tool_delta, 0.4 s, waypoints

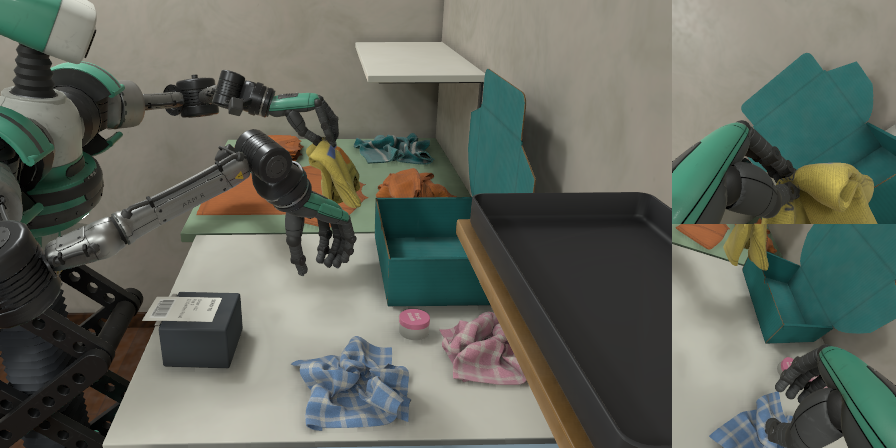R -36 433 859, -1 100 0, 68 0 74, 30, tips 15 24 124, 21 69 126, 4 69 125, -13 70 121, -27 72 110. L -15 346 1222, 58 82 -2, -82 58 2, 1, tips 16 -36 125, 22 -52 126, 6 -51 126, -13 -47 121, -28 -49 109. Base. Camera 1418, 0 40 92, 100 0 0

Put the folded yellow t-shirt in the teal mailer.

R500500500500500500501t500500500i500500500m500500500r500500500l500500500 L475513491499500500499t505459477i496524488m499511493l500500500 B515477500
